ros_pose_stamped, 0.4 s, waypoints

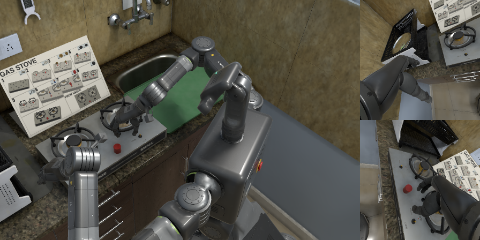R 425 -50 961, 1 3 -100, 87 49 3, 46, tips 15 16 125, 24 77 125, 6 77 125, -10 41 62, -21 40 56. L 395 310 1110, 0 0 -100, -100 0 0, 96, tips 15 12 123, 21 -106 124, 4 -106 125, -13 -107 122, -28 -104 102. Base. Camera -129 724 2039, 27 -63 -72, -89 -45 6
right_pose: {position: {x: 0.4250, y: -0.0505, z: 0.9615}, orientation: {x: -0.502, y: -0.865, z: -0.016, w: 0.003}}
right_gripper: {position: 0.0463}
right_thumb: {thumb_x: 0.0148, thumb_y: 0.0159, thumb_z: 0.1245}
right_index: {index_x: 0.0242, index_y: 0.0768, index_z: 0.1255}
right_middle: {middle_x: 0.0060, middle_y: 0.0775, middle_z: 0.1252}
right_ring: {ring_x: -0.0100, ring_y: 0.0412, ring_z: 0.0623}
right_little: {little_x: -0.0213, little_y: 0.0397, little_z: 0.0563}
left_pose: {position: {x: 0.3951, y: 0.3100, z: 1.1105}, orientation: {x: 0.707, y: -0.707, z: 0.000, w: 0.002}}
left_gripper: {position: 0.0960}
left_thumb: {thumb_x: 0.0151, thumb_y: 0.0120, thumb_z: 0.1231}
left_index: {index_x: 0.0211, index_y: -0.1057, index_z: 0.1242}
left_middle: {middle_x: 0.0040, middle_y: -0.1062, middle_z: 0.1253}
left_ring: {ring_x: -0.0125, ring_y: -0.1069, ring_z: 0.1215}
left_little: {little_x: -0.0281, little_y: -0.1044, little_z: 0.1022}
base: {forward: 0.0000, left: 0.0000, turn_left: 0.000}

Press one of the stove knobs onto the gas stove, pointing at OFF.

right_pose: {position: {x: 0.3752, y: -0.1936, z: 0.9569}, orientation: {x: -0.412, y: -0.911, z: -0.010, w: 0.003}}
right_gripper: {position: 0.0469}
right_thumb: {thumb_x: 0.0149, thumb_y: 0.0152, thumb_z: 0.1245}
right_index: {index_x: 0.0242, index_y: 0.0770, index_z: 0.1255}
right_middle: {middle_x: 0.0059, middle_y: 0.0779, middle_z: 0.1252}
right_ring: {ring_x: -0.0100, ring_y: 0.0403, ring_z: 0.0658}
right_little: {little_x: -0.0217, little_y: 0.0398, little_z: 0.0590}
left_pose: {position: {x: 0.3945, y: 0.3087, z: 1.1110}, orientation: {x: 0.707, y: -0.707, z: 0.000, w: 0.001}}
base: {forward: 0.0000, left: -0.0001, turn_left: 0.000}
